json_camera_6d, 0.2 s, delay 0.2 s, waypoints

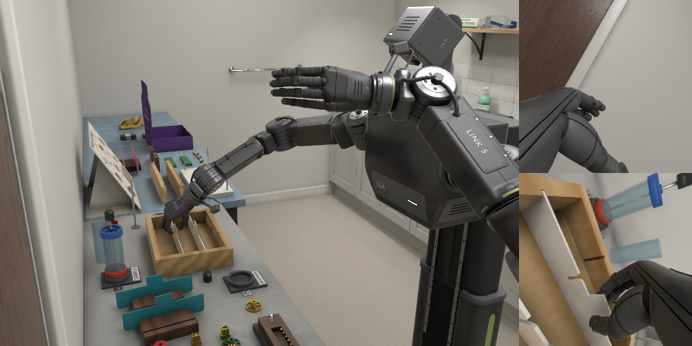R -252 168 1403, -16 71 69, -89 19 -41, 18, tips 13 24 104, 20 54 106, 6 55 105, -8 33 56, -18 33 50. L 57 -140 735, -80 -4 60, 60 5 80, 81, tips 13 10 103, 18 -89 104, 3 -89 105, -11 -90 102, -24 -88 86. Base. Camera 1535, 0 -95 -32
{"right": {"position": [-0.252, 0.168, 1.403], "rotation": [0.420, 0.678, -0.603, -0.893, 0.192, -0.407], "gripper": 0.018, "thumb": [0.013, 0.024, 0.104], "index": [0.020, 0.054, 0.106], "middle": [0.006, 0.055, 0.105], "ring": [-0.008, 0.033, 0.056], "little": [-0.018, 0.033, 0.050]}, "left": {"position": [0.057, -0.140, 0.735], "rotation": [0.061, -0.998, 0.018, 0.601, 0.051, 0.798], "gripper": 0.081, "thumb": [0.013, 0.010, 0.103], "index": [0.018, -0.089, 0.104], "middle": [0.003, -0.089, 0.105], "ring": [-0.011, -0.090, 0.102], "little": [-0.024, -0.088, 0.086]}, "base": [0.000, 0.000, 0.000]}

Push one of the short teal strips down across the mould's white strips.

{"right": {"position": [-0.253, 0.129, 1.352], "rotation": [0.545, 0.665, -0.511, -0.796, 0.218, -0.565], "gripper": 0.018, "thumb": [0.013, 0.024, 0.104], "index": [0.020, 0.055, 0.106], "middle": [0.006, 0.055, 0.105], "ring": [-0.008, 0.033, 0.056], "little": [-0.018, 0.033, 0.049]}, "left": {"position": [0.057, -0.140, 0.734], "rotation": [0.062, -0.998, 0.018, 0.600, 0.052, 0.798], "gripper": 0.081, "thumb": [0.013, 0.010, 0.103], "index": [0.018, -0.089, 0.104], "middle": [0.003, -0.089, 0.105], "ring": [-0.011, -0.090, 0.102], "little": [-0.024, -0.088, 0.086]}, "base": [0.000, 0.001, 0.000]}
